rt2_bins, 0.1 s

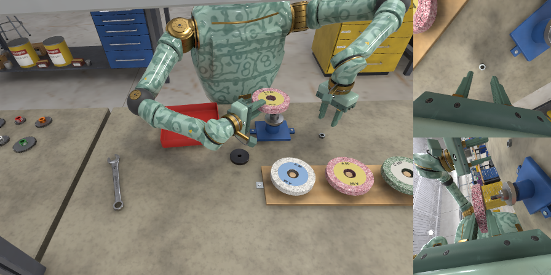R 421 -43 148, -47 88 -5, 1 -5 -100, 19. L 482 180 86, 0 0 -100, -94 -33 0, 40. Base. Camera 1037 -335 678, -70 12 -71, 22 97 -6

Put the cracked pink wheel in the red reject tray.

0 119 112 125 120 126 120 255 128 128 128 128 128 128 162 128 128 128
